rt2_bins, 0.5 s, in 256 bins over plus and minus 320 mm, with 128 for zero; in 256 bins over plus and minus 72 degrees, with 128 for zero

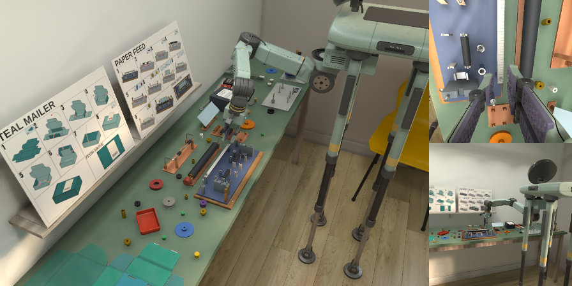R 497 406 897, 19 1 -98, 98 0 19, 20. Base. Camera 16 1574 1826, 34 -72 -61, -91 -42 0

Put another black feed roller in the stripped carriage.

0 149 78 119 128 142 128 213 128 128 128
